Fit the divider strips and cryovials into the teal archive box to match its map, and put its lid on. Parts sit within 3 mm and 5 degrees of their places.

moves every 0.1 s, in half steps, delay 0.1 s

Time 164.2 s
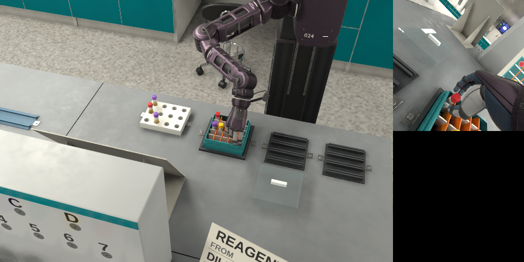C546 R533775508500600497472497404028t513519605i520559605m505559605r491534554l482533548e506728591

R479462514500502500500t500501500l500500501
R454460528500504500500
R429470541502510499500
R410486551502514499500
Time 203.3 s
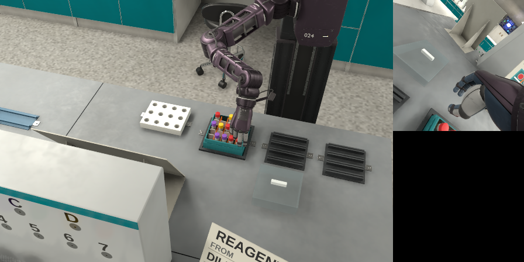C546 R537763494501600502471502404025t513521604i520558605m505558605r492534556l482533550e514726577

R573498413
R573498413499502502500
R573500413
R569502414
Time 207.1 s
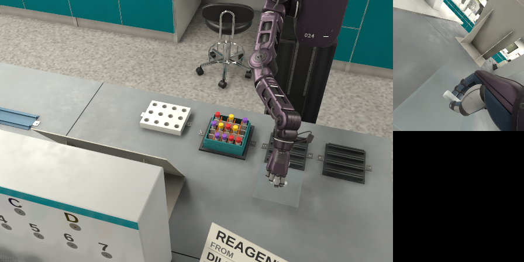C546 R562777463500600500472500404009t513527604i520548606m506548605r492534555l482533550e554729552

Rl501500498
R501496502t501513496r500500498l501500498
R501480502i498492498r500500498
R501458502r500500498l500500498
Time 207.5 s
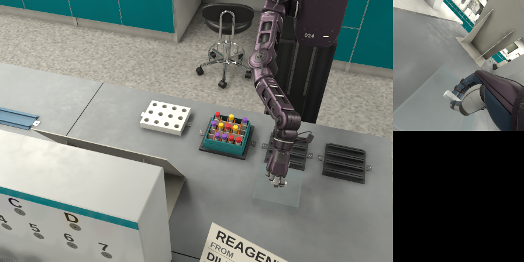C546 R562777463500600500472500404008t512528604i520548605m505549605r492534552l483533547e554729552

R502428501
R500408506r500500498l500500498
R489410526
R471428552
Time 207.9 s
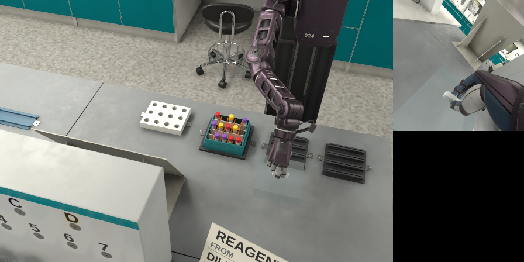C546 R561763463500600500472500404008t512528604i520548606m505549605r492534550l482533545e551724551

R453458576r500501498l500501499e392492550
R441482592498500501500e379484564
R439498599e380470576
R440502603e394474580
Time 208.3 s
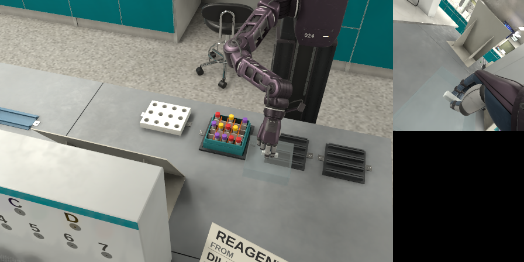C546 R552756477499600498472498404008t512528604i520547606m505549605r492534548l482534544e532721560

R440500603e406472585
R440500603e416476591
R437500601t502513496r499501499l500501499e425482594
R439500601
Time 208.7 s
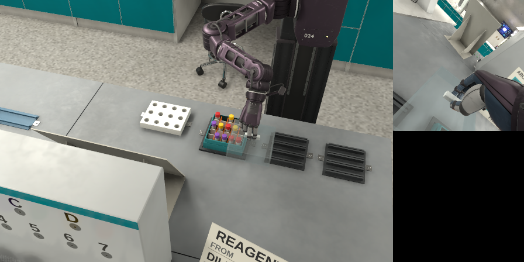C546 R540756497499600498472498404008t512528604i520547606m505549605r492535548l482534544e513716576

R439500601
R441500598
R450500585
R460502565
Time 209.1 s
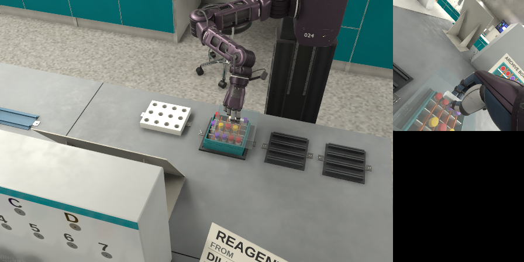C546 R528756516499600498472498404008t512528604i520547606m505549605r491535547l482535543e502714596

R477506542
R490510522
hold
hold
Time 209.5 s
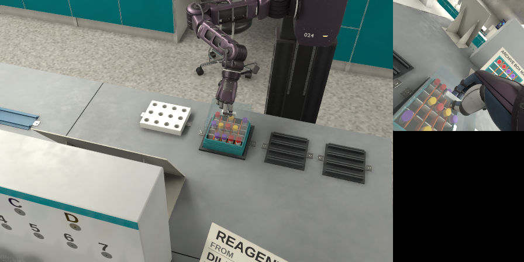C546 R524757523500600498472498404008t512528604i520547606m505549605r491535547l482535543e498714606

hold
hold
R501498502
R502502501498502501500
R502506501496504501500
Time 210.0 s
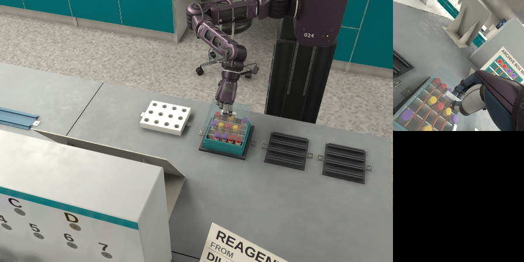C546 R524758523500600499472499404008t512528604i520547606m505549605r491535547l482535543e498714606

R504510501496508499500
R504510499496508499500
R504510499
R502510501
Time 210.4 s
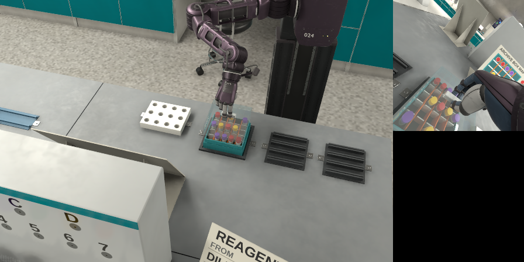C546 R524759523500600497468497405008t512528604i520547606m505549605r491535547l482535543e498715607

R502512501
R501512502
R502512501
R502512501
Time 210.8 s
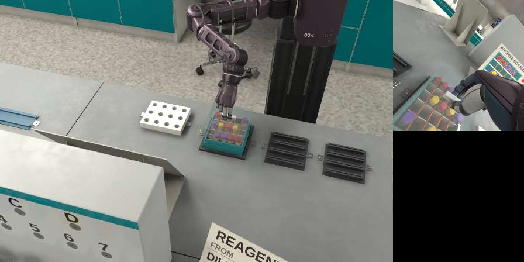C546 R524762523500600496467496406008t512528604i520547606m505549605r491535547l482535543e498715607

R502510501
R502510499
R502510499
R502512501
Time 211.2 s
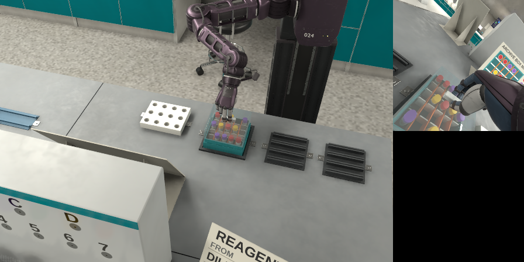C546 R524764523500600496467496406008t512528604i520547606m505549605r491535547l482535543e498716607

R501512502
R502512501
R502510501
R502510501
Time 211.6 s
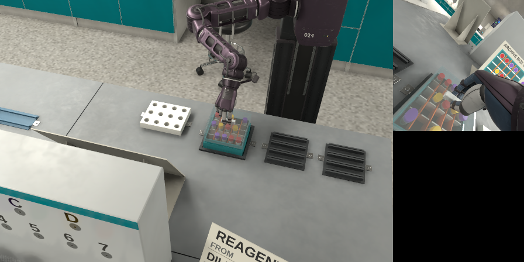C546 R524767523500600496467496406008t512528604i520547606m505549605r491535547l482535543e498717606

R502510501
R502508499
hold
hold
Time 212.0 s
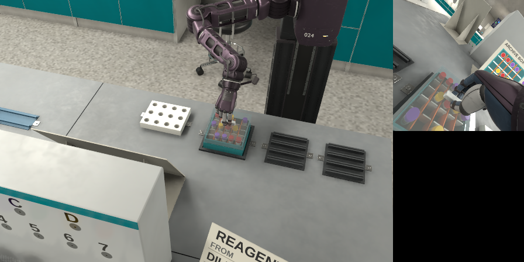C546 R524768523500600495467495406007t512528604i520547606m505549605r491535547l482535543e498717606

R502500499
hold
Rt503513496i499492497m500496499r500501500
R502500499
R502498499
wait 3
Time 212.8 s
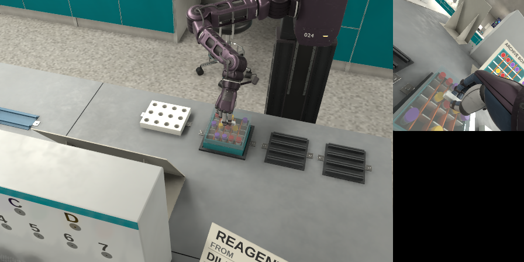C546 R524768523500600496467496406008t512528604i520547606m505549605r491536547l482535543e498717606

hold
R502502501t501507498i499496498m500498499
R502504501t500499500i500499500m500499500
R502506501t500498500i500502500m500502500
Rt500496500i500504500m500504500
Rt500490500i501513499m500511500r500500501l500500501
Rt501485500i499515499m500513500r500500503l501498502
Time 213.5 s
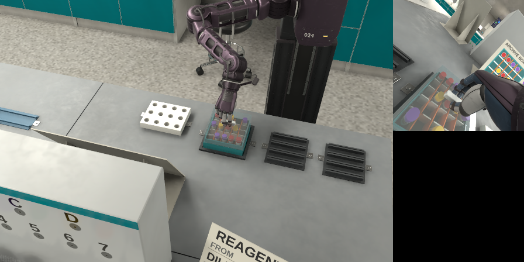C546 R524769523500600496467496406012t512526604i521549606m505551605r491536547l482535543e498717606

Rt501485500i499510500m500509500r500499503l500498504
Rt500487500i499504500r500498505l500499503
Rr500499503l500500502
Rr500500503l501500501
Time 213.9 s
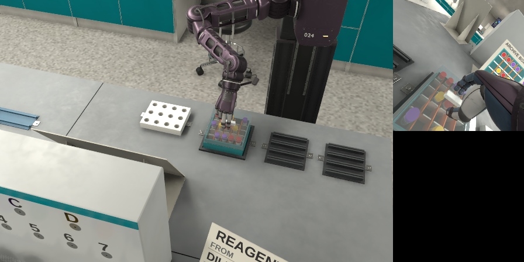C546 R524769523500600496467496406038t513513604i520563605m505562605r491535551l482533546e498717606

Rr500500502l501500501
Rt500498500l500500501
R501496502t500499500r500500501l500500501
R501488502t500501500r500500501l500500501
R502470501t500503500l500500501
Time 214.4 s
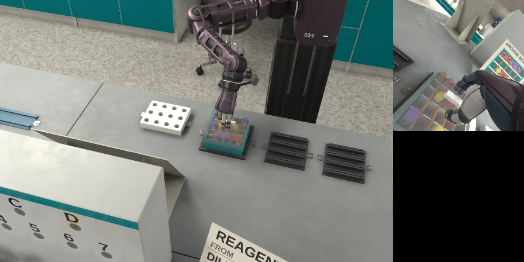C546 R524769523500600496467496406041t513509604i520563605m505563605r492534554l482533548e498717606

R502452501t500506500l500500501
R502434499t500506500r500499501
R502416499l501500501
R502414499
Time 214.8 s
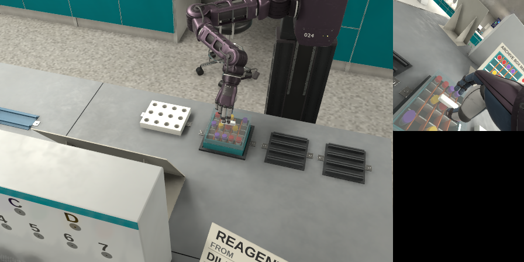C546 R524761523500600496467496406036t513514604i520563605m505563605r492534555l482533549e498715607

R502422501
R502446501
hold
R502492499
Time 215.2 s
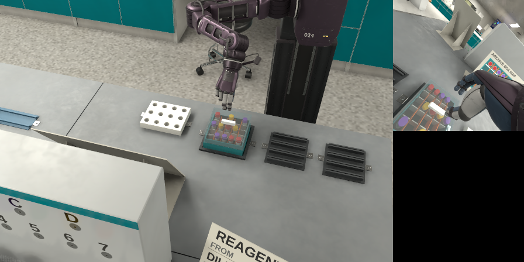C546 R524746523500600496467496406034t513516604i520563605m505563605r492533556l482533550e498712606

hold
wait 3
R504500499
R504502499
hold
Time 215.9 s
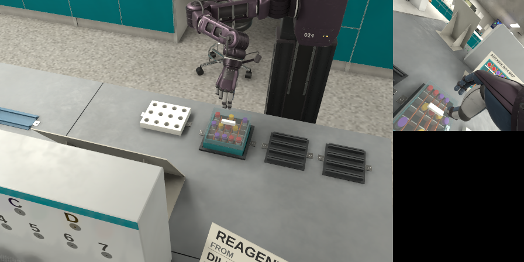C546 R524745523500600496467496406034t513516604i520563605m505563605r492533556l482533550e498712606

hold
hold
hold
hold
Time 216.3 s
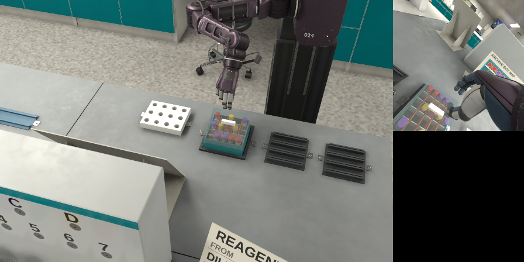C546 R524746523500600496467496406034t513516604i520563605m505563605r492533556l482533550e498712606

hold
hold
hold
hold
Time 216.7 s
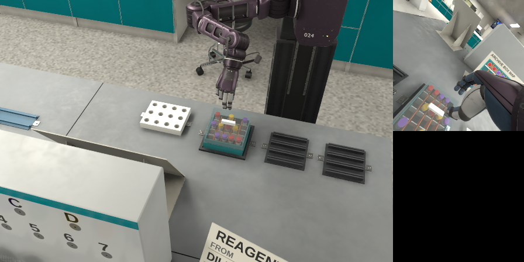C546 R524746523500600496467496406034t513516604i520563605m505563605r492533556l482533550e498712606

hold
hold
hold
hold
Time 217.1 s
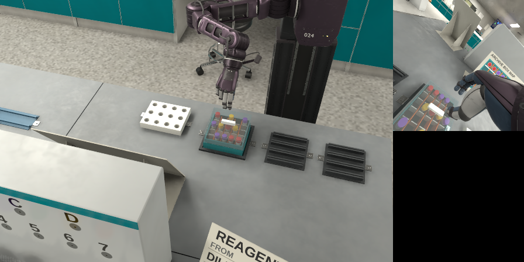C546 R524746523500600496467496406034t513516604i520563605m505563605r492533556l482533550e498712606

done
